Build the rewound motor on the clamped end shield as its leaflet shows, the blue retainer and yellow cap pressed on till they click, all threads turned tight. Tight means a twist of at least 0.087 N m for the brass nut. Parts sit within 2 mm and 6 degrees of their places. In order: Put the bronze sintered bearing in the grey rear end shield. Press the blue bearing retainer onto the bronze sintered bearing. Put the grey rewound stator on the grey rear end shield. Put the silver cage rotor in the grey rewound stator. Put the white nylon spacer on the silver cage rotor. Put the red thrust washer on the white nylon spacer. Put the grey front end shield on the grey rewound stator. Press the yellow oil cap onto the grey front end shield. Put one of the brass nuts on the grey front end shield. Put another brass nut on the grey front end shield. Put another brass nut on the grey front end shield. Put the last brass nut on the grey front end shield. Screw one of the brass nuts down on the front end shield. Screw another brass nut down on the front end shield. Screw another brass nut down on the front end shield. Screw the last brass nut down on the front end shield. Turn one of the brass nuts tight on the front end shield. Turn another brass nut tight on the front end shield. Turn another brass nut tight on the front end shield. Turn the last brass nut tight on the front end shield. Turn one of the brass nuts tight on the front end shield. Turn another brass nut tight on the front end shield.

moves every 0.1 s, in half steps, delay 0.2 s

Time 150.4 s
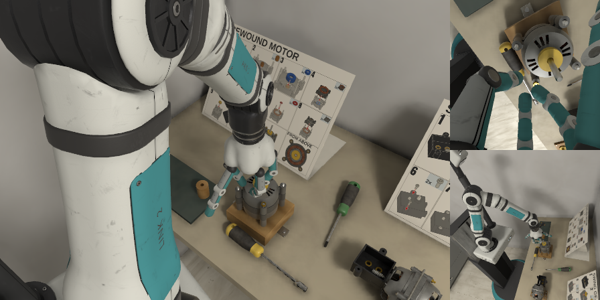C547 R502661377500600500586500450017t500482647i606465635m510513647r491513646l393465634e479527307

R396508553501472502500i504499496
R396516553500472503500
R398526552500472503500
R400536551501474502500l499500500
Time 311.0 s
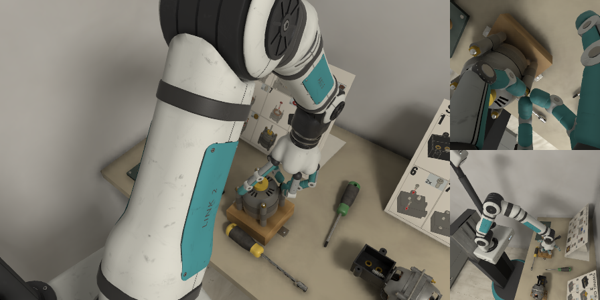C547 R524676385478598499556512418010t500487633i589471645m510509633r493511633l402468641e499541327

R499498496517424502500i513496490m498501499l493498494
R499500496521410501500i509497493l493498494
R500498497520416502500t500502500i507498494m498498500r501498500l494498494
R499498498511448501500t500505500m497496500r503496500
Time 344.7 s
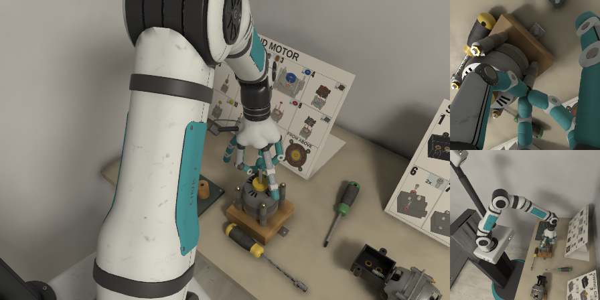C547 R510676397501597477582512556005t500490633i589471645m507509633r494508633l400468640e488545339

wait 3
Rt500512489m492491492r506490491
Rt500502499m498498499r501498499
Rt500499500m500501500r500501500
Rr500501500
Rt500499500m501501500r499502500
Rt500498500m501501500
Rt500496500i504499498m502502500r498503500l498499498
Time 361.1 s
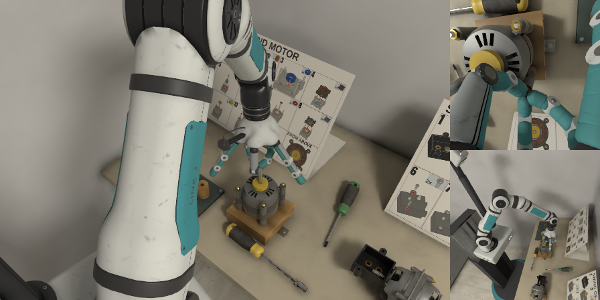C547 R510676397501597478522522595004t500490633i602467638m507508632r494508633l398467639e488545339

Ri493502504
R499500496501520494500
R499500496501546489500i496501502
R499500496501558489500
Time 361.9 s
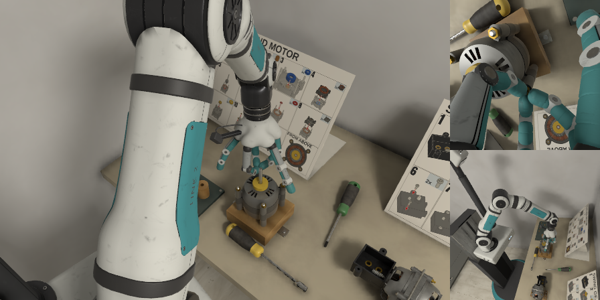C547 R510676397501597477559517579005t500490634i590470645m509507633r496508633l400467640e488545339

hold
hold
R500498497m484487483r507483484
hold
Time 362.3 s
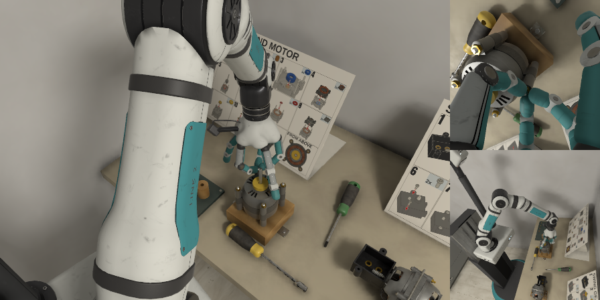C547 R510676397502597478581512557005t500490634i589471645m510507633r497509633l400467640e488545339

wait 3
Rt500511491m491493492r503491493
Rt500500499m500499500r500499500
Rt500499500m500501500r500501500
Rt500499500m501501500r499501500
Rt500499500m501502500r499502500
Rt500498500i502499499r499502500l499500499
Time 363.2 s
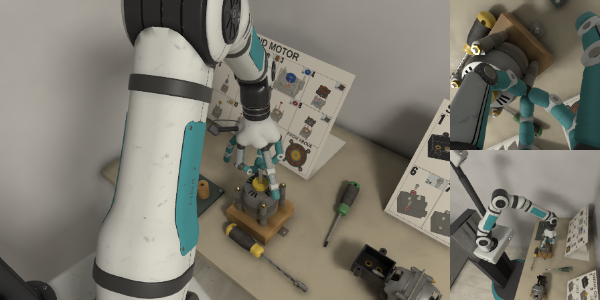C547 R510676397502597478581512557006t500489634i589471645m510507633r496509633l400467640e488545339

Rt500496500i503499499m501503500r498503500
Rt500497499i513496493m499502499r497502499l493498494
Rt500499499i516495490r497501499l490497492
Ri515495490m498501500r498500500l490497492
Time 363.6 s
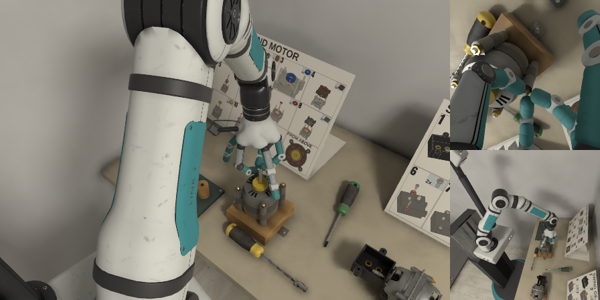C547 R510676397502597478581512557012t500486634i592470644m511509633r494512633l400467640e488545339

R499484498i511496492r499499500l493498494
R499456498500502500500i507498494
R499428498i504499496l498499498
R499406496500498500500
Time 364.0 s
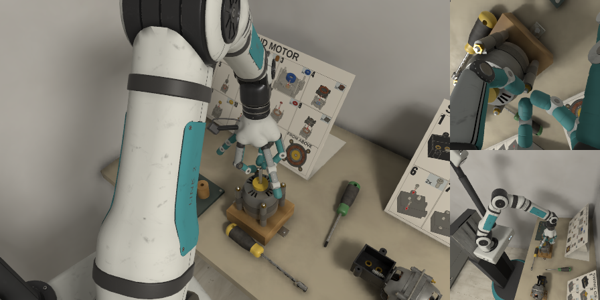C547 R510673397502597477581512557013t500486633i610464632m509511633r492512633l389464631e488545338

R496414493503478503500
R489448486504446507500l499500499
R484478480504424507500
R484492480504418507500
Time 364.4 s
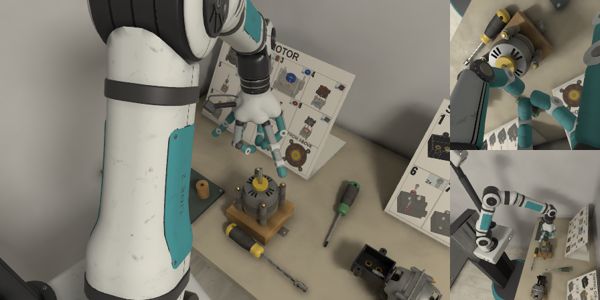C547 R509656396503598480574512567012t500486633i609465633m509511633r492511633l388463630e485538329

R485496479502416506500
R484498477502414506500
R484500477501414504500
R485498479498414501500
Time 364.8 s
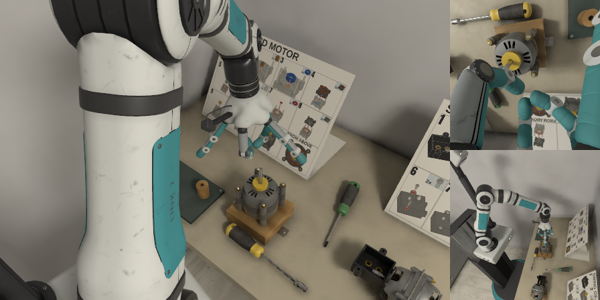C547 R506654392509599486518513597012t500486633i609465633m509511633r492511633l387463629e481533322

R484498480497414500500
R482498478497414500500
R484498477496416498500
R484498480493416495500
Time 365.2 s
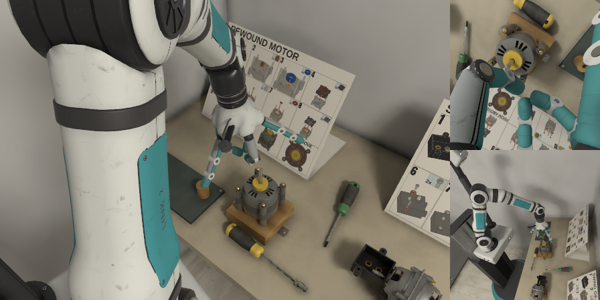C547 R502654388515599493454514588012t500486633i609465633m509511633r492511633l387463629e478530315

R484504480492416494500
R484514480491420495500
R489536483493440495500
R495564491497472497500
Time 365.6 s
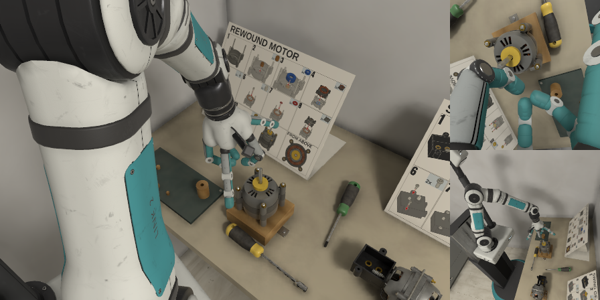C547 R499655384521598499411520541012t500486633i609465633m509511633r492511633l387463629e475528309

R500574497
R502566499
R500542497
R500516497
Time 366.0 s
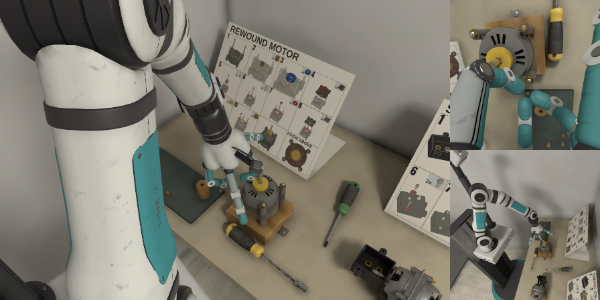C547 R498669383523597501405522522012t500486633i609465633m509511633r492511633l387463629e475530315

hold
hold
R499506498
R499514498
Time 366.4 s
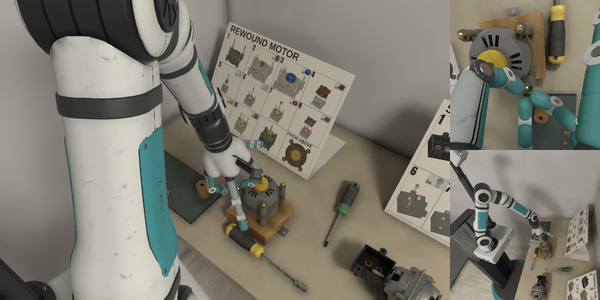C547 R498673383523597501405522522012t500486633i609465633m509511633r492511633l387463629e476532320

R500514497
R500508497t500502500m498499500r501499500
Rt500505500m496496500r503496500
Rt500505500
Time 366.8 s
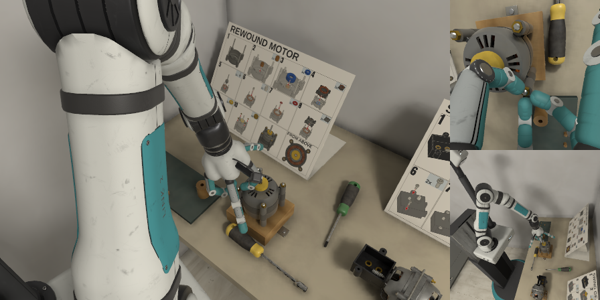C547 R498676383523597501405522522012t500486633i609465633m509511633r492511633l387463629e476533322

Rt500505500m497496500r503496500
Rt500500499m500500499r504495500
Rt500502498m498499498r501499499
Rt500509493i503499498m494493494r505495494l503501503
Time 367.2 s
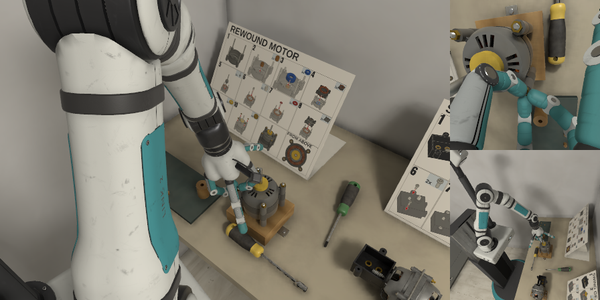C547 R498676383523597501405522522004t500490634i609465633m507508634r493508634l387463629e476533322

Rt500516487i500499500m490488488r509490487l505501504
Rt500521481i496501503m487484483r512485482l506502505
Ri494502505m487483483l506502505
R500500497501504502500i494502505l506502505
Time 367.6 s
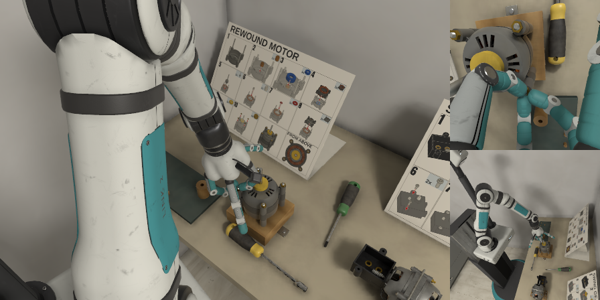C547 R498676383523597501405522522005t500490634i609464632m507509633r493508634l391464632e476533322

R500502497507526502500i494502505l506502505
R500502497511550501500i495502504m487483482l506502504
R500502497514560501500i497501502l506502504
R500502497514562501500l507502504
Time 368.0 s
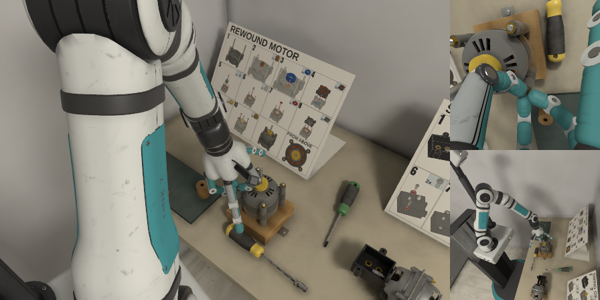C547 R498676383522597502409520536005t500490634i602467638m507509634r493508634l397467638e476533322

R500502497514564501500l507502504
R500502497514560501500t500516486i501500499m490487487r509488487l504501502
R500502497508536501500t500506496m496495496r503496496l498500499
R500502497503512500500t500499500m499500500r499500500l495499497
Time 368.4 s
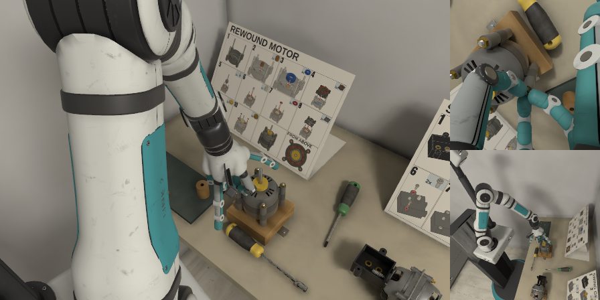C547 R498676383522597501435514575005t500490634i597468642m507509634r493508634l405469642e476533322

Rm500501500r499501500l496499498
Rt500498500m501501500
Rm501502500r499502500
Rt500496500i505498497m503503500r498503500l499499499
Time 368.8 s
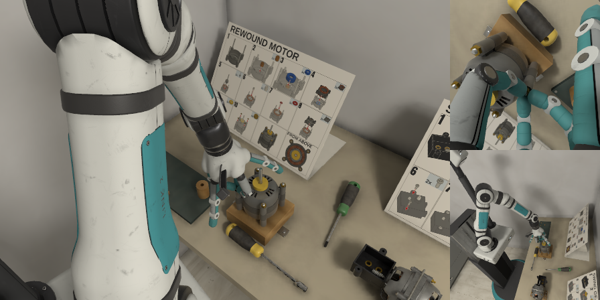C547 R498676383522597501443512582006t500490633i595469643m507509634r492508634l402468640e476533322

Ri507498495m503504500r498503500l497499498
Ri507498495l496499497
Ri509497493m500501500r500501500l493498495
R499498498500494500500i512496490m499499500r501500499l491497493
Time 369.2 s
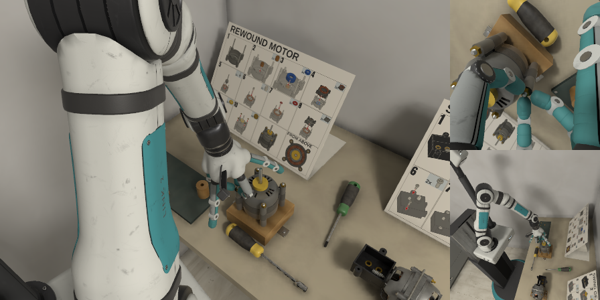C547 R498676383522597501443512582014t500486633i597469642m510512633r491511634l400467639e476533322

R499498498492460499500l492497494
R500498497483426498500t500501499i508497494m499499499r501500499l494498495
R502498499480410498500i505498496
R502498499480414498500t500503499i508497493m498498499r502498499l498499498
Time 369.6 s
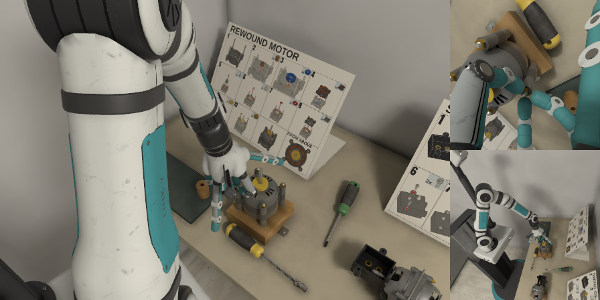C547 R498676383522597501428516567013t500485633i604466637m509512633r491511633l390464632e476533322

R500498497489448499500t500505500m497496500r503496500
R499498498497482500500t500505500r503496500
Rt500505500m497496500r503496500
Rt500500499m497496500r501499500
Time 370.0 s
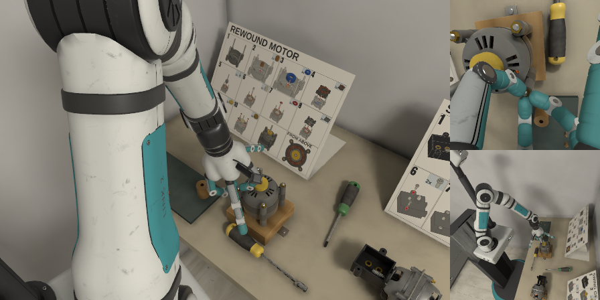C547 R498676383522597502405522522007t500489633i612464630m507510633r493509633l388463629e476533322

R500500497t500507493i499500500m495495494r505494494l502501502
Rt500515487i497501503m491489488r509488488l506502505
Rt500521481i494502505m489485483r512485483l506502505
Rt500520482i494502505l506502505
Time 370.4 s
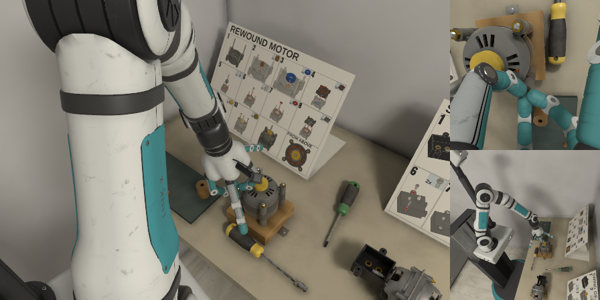C547 R498676383523597502405522522004t500490633i610464631m506508633r494508633l388464630e476533322

Ri494502505r512484483l506502505
Ri494502505l506502505
Rl506502504
Rl506502504
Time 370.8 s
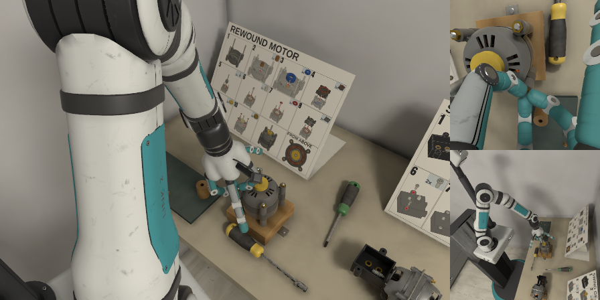C547 R498676383523597502405522522004t500490633i604466637m506508634r494508633l396466637e476533322

Rl506502504
Rl506502504
R500500497500504500500
R500502497506526501500
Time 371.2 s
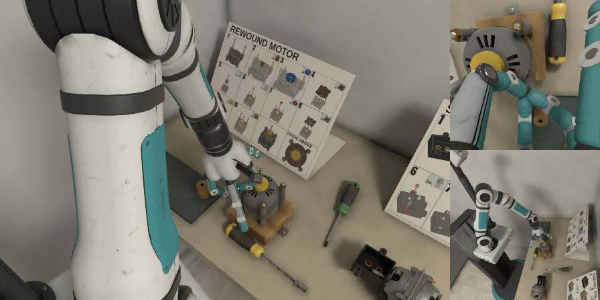C547 R498676383523597502405522522004t500490634i600467640m506508634r494508633l403468642e476533322

R500502497511550501500
R500500497514562501500
R500502497514564501500
R500502497514562501500
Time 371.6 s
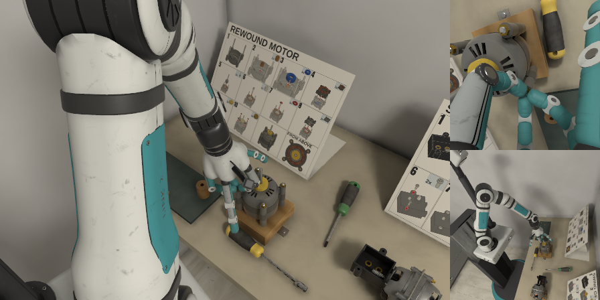C547 R498676383523597501414520546004t500491634i600467640m506508634r494508633l407469644e476533322

R500502497514558501500
R500502497508536501500
hold
R500502497503504500500
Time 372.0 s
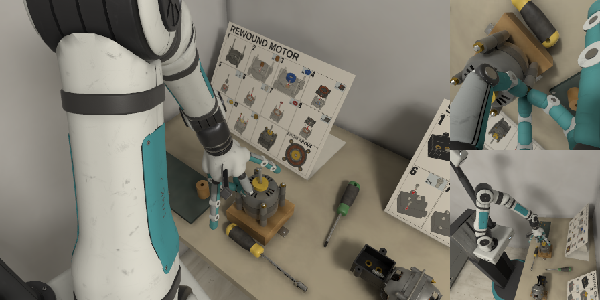C547 R498676383523597501441513580004t500491634i600467640m507508634r494508634l407470644e476533322

hold
hold
hold
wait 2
R500498497
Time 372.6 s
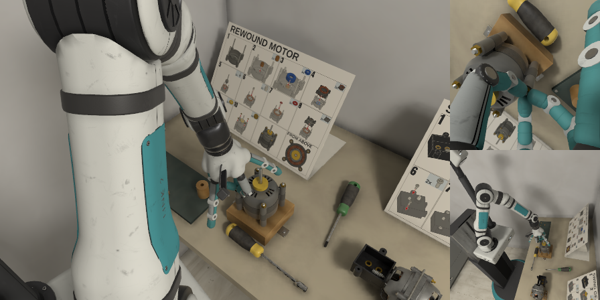C547 R498676383522597501444512582004t500490634i600467640m507508634r494508634l407470644e476533322

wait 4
Rt500512490m493491491r507490491
Rt500501499m499499499r501499499
Rt500499500m500501500r500501500
Rm501501500r499501500
Rt500498500r499501500
Rt500497499i504499497m501502499r499502499l494498496
Rt500496499i507498495m501502499r499503499l489497493
Rt500498499r499502499l489497492
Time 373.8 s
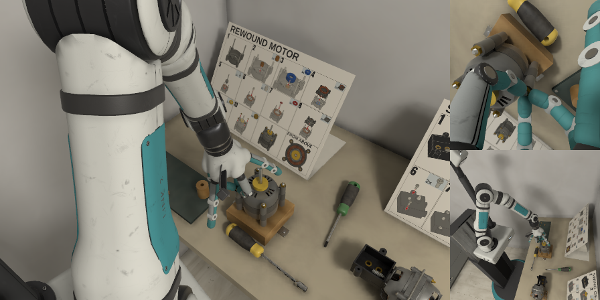C547 R498676383522597501444512582008t500489634i600467640m508509634r493509634l407469644e476533322

Ri506498495l490497492
Rl491497493
R500500497494482499500m499500499l492497493
R499502498487444500500i504499497
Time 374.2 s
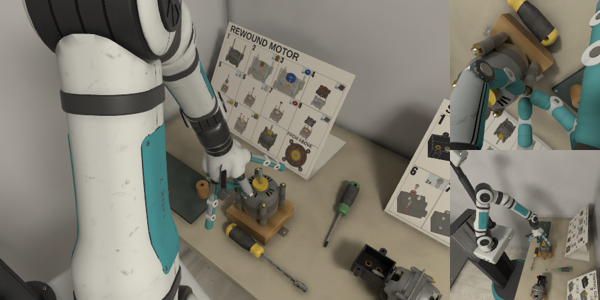C547 R498676383522597501444512582012t500486633i607465635m509511633r492511633l394466635e476533321

R499500498482416500500i504499496
R500498497480408498500i504499496
R500498497483426498500t500503500i503499497m498497500r502497500
R500498497492464499500t500505500m497496500r503496500
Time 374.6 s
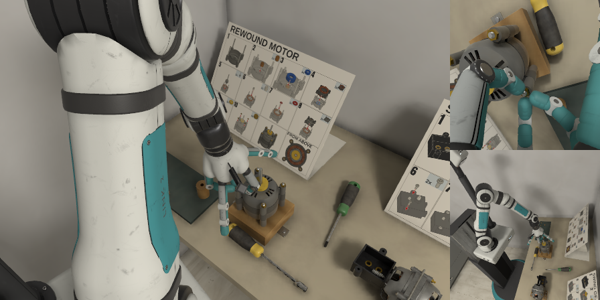C547 R498676383522598501414519546012t500486633i610464631m508511632r492511633l388463629e476533322

Rt500505500m497496500r503496500
Rt500505500m497496500r503495500
R502500499500500500500t500503497m498498497r502497497
Rt500507493i496501503m495495494r505494493l504501503
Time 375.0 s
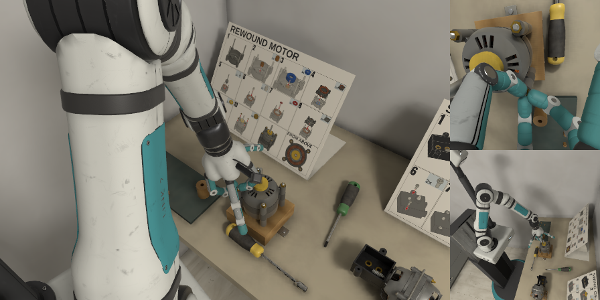C547 R498676383522597501405521522005t500490634i613464629m507508634r493509634l388463629e476533322

Rt500509492i494502505m494493493r506493492l505502504
Rt500510493i494502505l505502504
Rm493492494r507492493l503501503
Rt500511492i496501504m493492493r507491493l503501502
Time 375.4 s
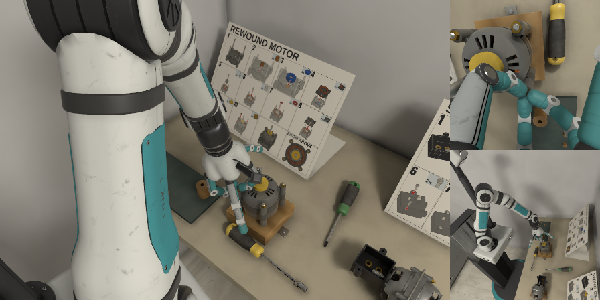C547 R498676383522597501405521522004t500490633i608465633m507508633r493508633l391465632e476533322

Rt500511491i495501504m492491492r507491492l504501503
Rt500512490r508490491l504501503
Ri499500501m491490491
Rt500513489i499501501r508489490l503501503
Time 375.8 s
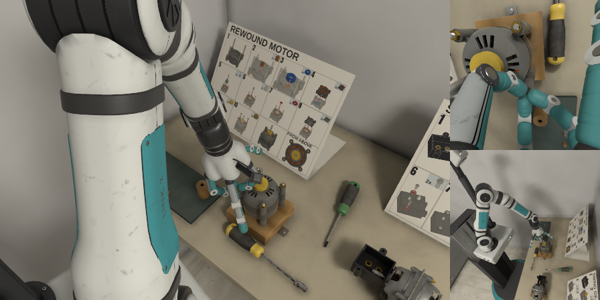C547 R498676383522597501405521522004t500491634i603466637m507508633r494508634l396466636e476533322

Rm491490490l504501503
Rt500514488i500500499m490489489r508489489l505502503
Ri500500499r508488489
Rt500515487i498500501r509488488l503501502
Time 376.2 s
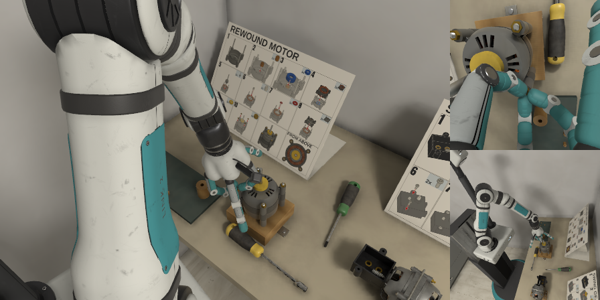C547 R498676383522597501405521522004t500490634i602467639m507508634r494508634l399467639e476533322

Rt500515486i495502503m489488488r509487488
hold
Rt500516485i495502503m488488487r509486487l502501501
hold
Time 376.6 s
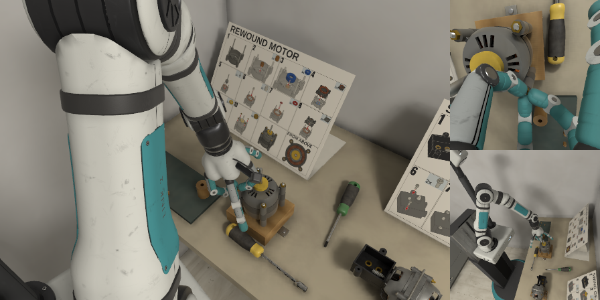C547 R498676383522597501405521522005t500490634i599468640m508508634r494508634l403468641e476533322

Rt500517484i497501502m488487486r510486486l502501501
hold
Rt500518483i498500501m487486485r510485485l502500501
hold
Rt500519482i498500501m486486484r511484484l502501501
hold
Rt500520480i498501501m486485483r511483483l502501501
hold
Rt500520479i498501501m485484482r512483482l503501501
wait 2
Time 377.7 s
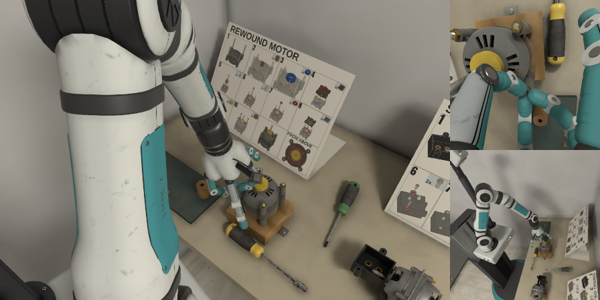C547 R498676383522597501405521522005t500490634i591470644m508508634r494508634l410471644e476533322

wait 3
R502502499507526499500i498501501m485485482r511483482l500500501
R502502499513552500500
R502502499514562501500
R502502499514564501500
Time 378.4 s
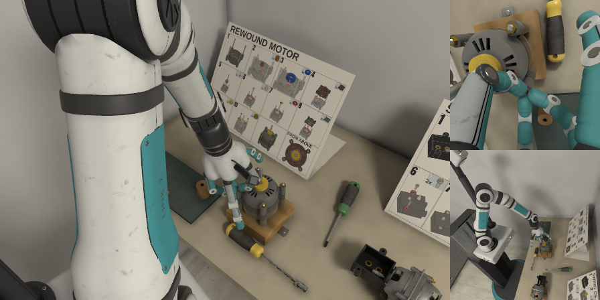C547 R498676383523597502409521536005t500490634i590471645m508508634r494508634l410471645e476533322

R502502499514562501500
R502502499514558501500
R502502499510536500500
R502502499504514499500
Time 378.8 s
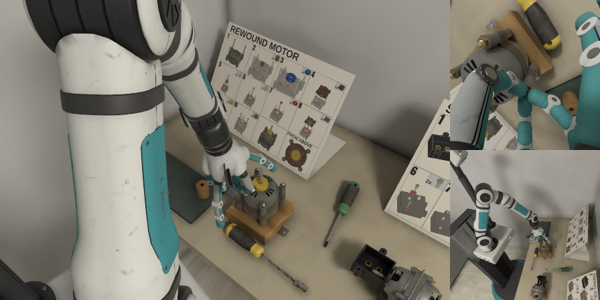C547 R498676383522597501435514575005t500490634i589471645m508508634r494508634l410471645e476533322

hold
hold
R502498499
hold
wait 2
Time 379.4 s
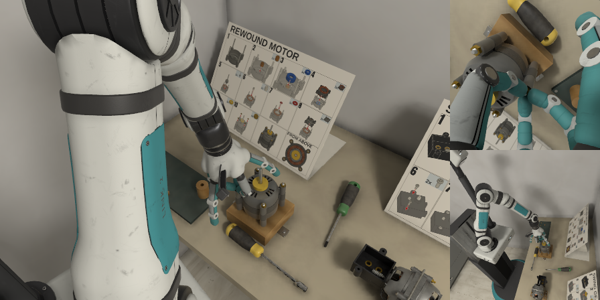C547 R498676383523597501444512582005t500490634i589471645m508508634r494509635l410471645e476533322

R500498497
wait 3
Rt501520481m486485483r511483483
Rt500510492m492493493r505491493
Rt500499500m500499500r500499500
Rm500501500r500501500
Rt500499500m501501500r499501500
Rt500498500m501502500r499502500
Rt500497500i503499499r498502500l497499499
Rt500496499i512496493m501503499r498503499l487496492
Rt500498499i513496492m500502499r499502498l487496492
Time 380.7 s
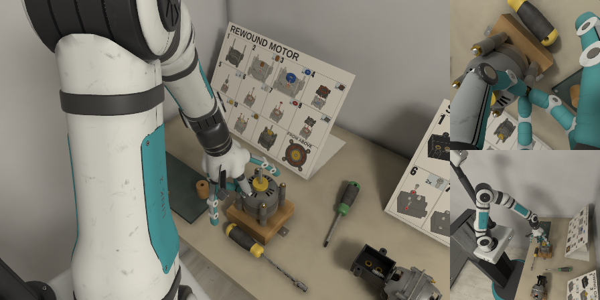C547 R498675383523597501444512582008t500489634i589471645m509509634r493510635l410471645e476533322

Rt500499499i513496492l487496492
Ri511496492r500500499l488496491
R502500499494476499500i510497492l491497492
R502502499486440499500i507498494
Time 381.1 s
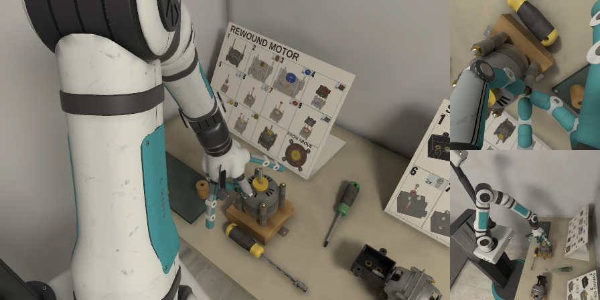C547 R498676383523597501444512582012t500486633i604466637m509511633r492512633l395466636e476533322

R500502497482416500500i504498496l497499497
R500500497479408499500i502499498l498499498
R500498497483430498500t500504500m498497500r502497500
R499498498492468499500t500505500m497496500r503496500
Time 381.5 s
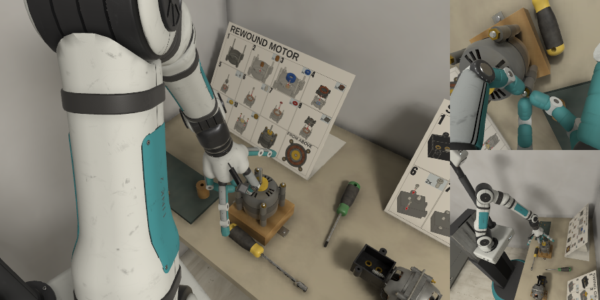C547 R498676383522597502413519545012t500486633i612464630m508511633r492512633l388464630e476533322

Rt500505500m497496500r503496500
Rt500505500m497496500r504496500
R502500499t500500499m499500499r504495500
Rt500502498m498499498r503497499
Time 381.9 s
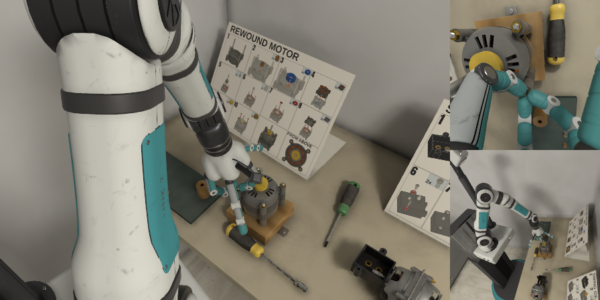C547 R498676383523597501405522522005t500490634i612463629m507508633r493508634l388464629e476533322

Rt500510493i498501502m494493494r505493493l502501502
Rt500517487i495502505m490487489r509489487l504501504
Rt500519484i494502505m489485486r510487485l506502505
Rt500520481i494502505m488484483r511485482l506502505
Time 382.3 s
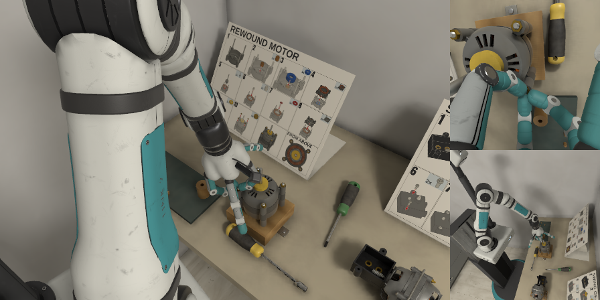C547 R498676383523597501405522522004t500490634i611464630m507508633r494507634l388464630e476533322

Rt500521479i494502505m487483482r512484481l506502505
Ri494502505l506502505
Ri494502504l506502504
Ri495501503l506502504
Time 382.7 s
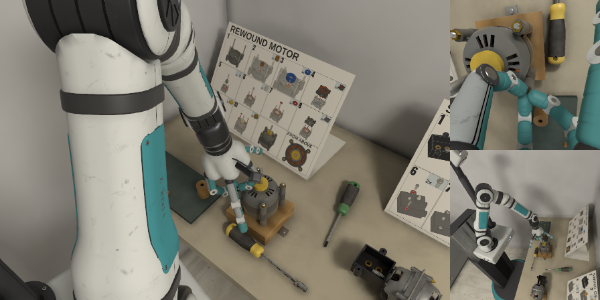C547 R498676383523597501405522522004t500490634i605466636m507509634r494507634l395466636e476533322

Ri497501502l507502504
Ri495502503l507502504
Rl506502504
R502502496504514502500l505502503
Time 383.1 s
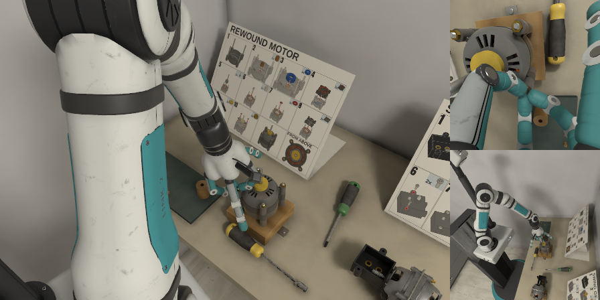C547 R498676383523597501405522522004t500490634i599468641m507509634r494507634l403469641e476533322

R502502496511538501500i497501502
R502502496514556501500i497501501r511484482l501500500
R502504496514562501500l501500500
R500504497514564501500
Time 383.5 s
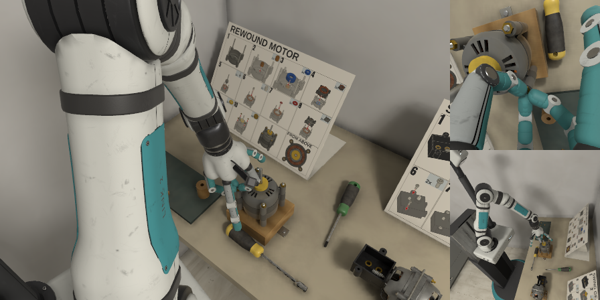C547 R498675383523597502411520541004t500490634i594470643m507508634r495507634l409471645e476533322

R500504497514564501500i497501501l502501501
R500504497511550501500
R499504496506524501500
R499504496
